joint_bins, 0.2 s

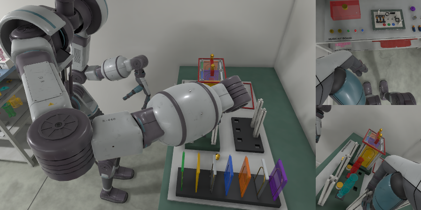R joints 100 55 -91 95 118 -58 -55, 688 -202 1031, -1 4 -100, 10 99 4, 3, tips 22 42 152, 24 74 154, 9 56 79. L joints -13 8 2 138 27 -108 38, 233 136 786, -56 -50 -66, -69 -15 71, 119, tips 21 14 152, 30 -130 154, 6 -130 154. Torso joints 522. Base. Camera 600 -828 1635, -17 74 -65, 98 16 -7

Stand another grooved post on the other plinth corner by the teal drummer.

127 128 128 129 126 130 127 0 128 128 128 128 128 128 128 128 128 128 128 128 128 128 128 128 255 128 128 128 128 128 128 128 128 128 128 128 128 128
